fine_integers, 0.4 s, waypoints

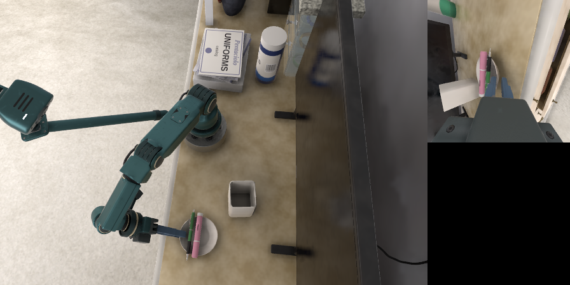R 291 -180 25, 33 67 -66, -29 -59 -75, 12. Camera 463 -128 967, -39 14 -91, 35 94 -1
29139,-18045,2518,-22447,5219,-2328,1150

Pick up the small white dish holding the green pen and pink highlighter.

30912,-16045,6719,-22305,5294,-2406,0
